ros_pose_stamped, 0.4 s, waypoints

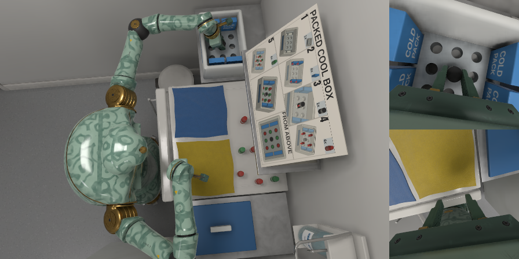R 377 -89 152, 0 0 -100, 0 -100 0, 50. L 591 528 72, 44 1 -90, 4 -100 0, 31. Base. Camera 423 -138 1277, 1 21 -98, 100 -5 0
right_pose: {position: {x: 0.3770, y: -0.0892, z: 0.1517}, orientation: {x: 1.000, y: 0.000, z: -0.002, w: 0.001}}
right_gripper: {position: 0.0500}
left_pose: {position: {x: 0.5908, y: 0.5282, z: 0.0721}, orientation: {x: -0.975, y: -0.018, z: -0.224, w: 0.002}}
left_gripper: {position: 0.0305}
base: {forward: 0.0000, left: 0.0000, turn_left: 0.000}

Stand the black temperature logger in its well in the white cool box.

right_pose: {position: {x: 0.3771, y: -0.0895, z: 0.1516}, orientation: {x: 1.000, y: 0.000, z: -0.001, w: 0.000}}
left_pose: {position: {x: 0.5907, y: 0.5285, z: 0.0719}, orientation: {x: -0.974, y: -0.018, z: -0.224, w: 0.002}}
left_gripper: {position: 0.0419}
base: {forward: 0.0001, left: 0.0001, turn_left: 0.000}
